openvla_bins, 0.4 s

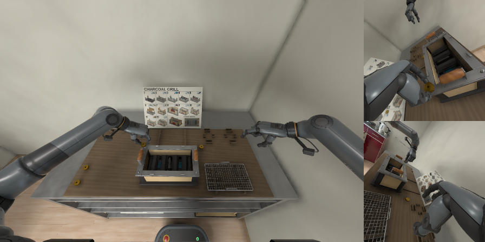R 329 88 571, -26 56 78, -82 -55 12, 45, tips 17 4 121, 27 88 123, 6 44 75, -13 40 67. L -198 110 630, -1 71 70, -97 15 -16, 11, tips 16 -27 123, 25 -63 125, 6 -45 63, -13 -42 57. Base. Head 0 45. Camera 694, 0 -71 -71

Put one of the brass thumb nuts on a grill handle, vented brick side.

128 128 128 128 128 128 121 128 128 128 128 128 128 128 128 128 128 128 128 129 131 133 123 128 128 0 128 128 128 128 128 128 128 128 128 128 128 128 128 128 128 128 128
